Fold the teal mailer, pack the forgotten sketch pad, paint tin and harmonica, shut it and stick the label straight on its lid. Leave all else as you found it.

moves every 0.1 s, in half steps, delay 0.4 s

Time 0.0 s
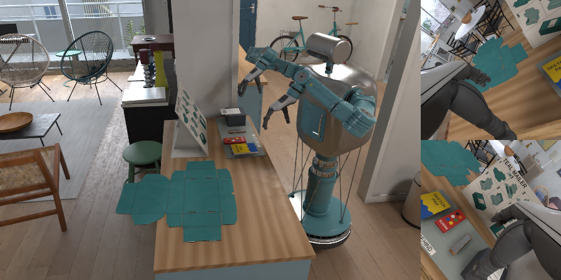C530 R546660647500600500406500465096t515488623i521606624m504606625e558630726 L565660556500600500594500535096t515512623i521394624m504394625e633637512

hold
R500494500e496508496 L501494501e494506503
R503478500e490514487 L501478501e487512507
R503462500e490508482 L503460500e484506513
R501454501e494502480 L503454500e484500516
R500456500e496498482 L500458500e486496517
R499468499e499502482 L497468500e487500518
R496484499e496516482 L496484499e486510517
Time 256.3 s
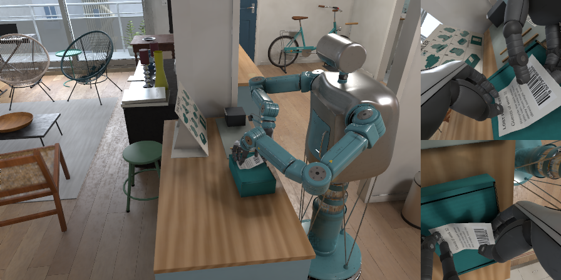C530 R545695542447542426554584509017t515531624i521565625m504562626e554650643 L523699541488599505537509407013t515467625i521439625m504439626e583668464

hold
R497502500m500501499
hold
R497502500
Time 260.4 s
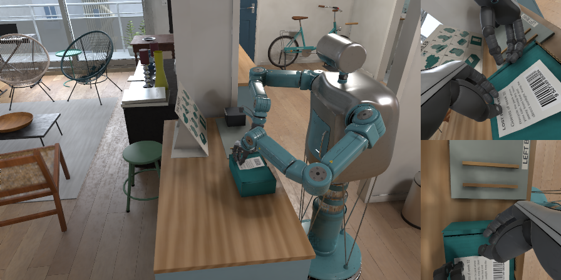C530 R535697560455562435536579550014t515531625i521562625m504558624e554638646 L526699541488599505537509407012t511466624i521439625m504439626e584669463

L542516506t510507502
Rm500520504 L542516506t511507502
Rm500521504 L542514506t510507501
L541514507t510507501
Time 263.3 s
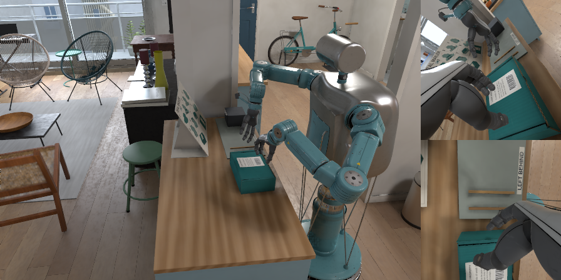C530 R529683581455561435536579550065t515511625i521583625m505598624e562632665 L548680517488599506537510407056t515489625i521417625m504417626e605657440

L500502500
hold
hold
hold
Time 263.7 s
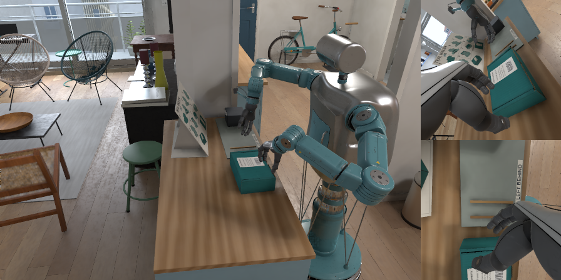C530 R529682583455561435536579550060t515509625i521584625m504585625e564632667 L548677502488599506537510407060t515491624i521416625m504416625e615652435

hold
hold
hold
L500500500
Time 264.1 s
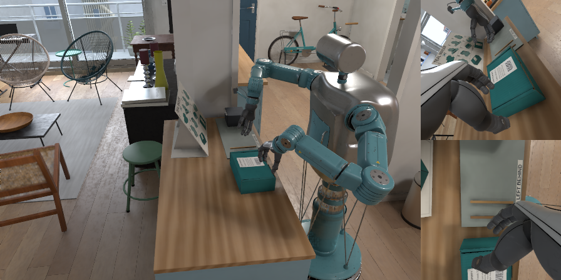C530 R529682583455561435536579550060t515509625i521584625m504584625e564632667 L549678502489599505537509407060t515491624i521416625m504416625e615652435

R501500501
hold
hold
hold
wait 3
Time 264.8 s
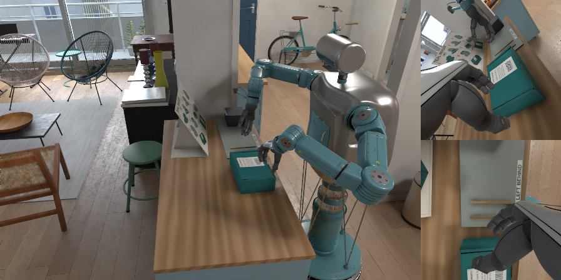C530 R529682584455561435536579550060t515509625i521584625m504584625e564632667 L549678502488599505537509407060t515491624i521416625m504416625e614652435

hold
hold
hold
hold
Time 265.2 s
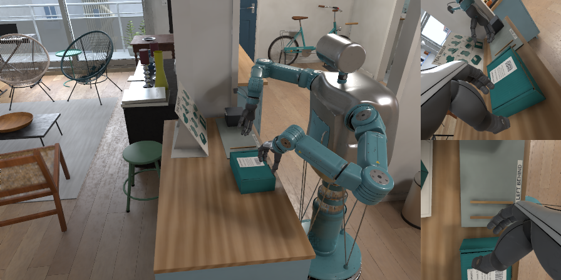C530 R529682584455561435536579550060t515509625i521584625m504584625e564632667 L549678502488599505537509407060t515491624i521416625m504416625e614652435

hold
hold
hold
hold
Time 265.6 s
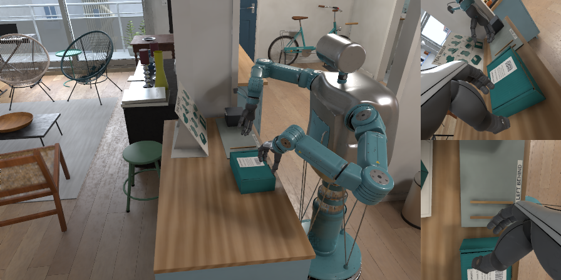C530 R529682584455561435536579550060t515509625i521584625m504584625e564632667 L549678502488599505537509407060t515491624i521416625m504416625e614652435

done
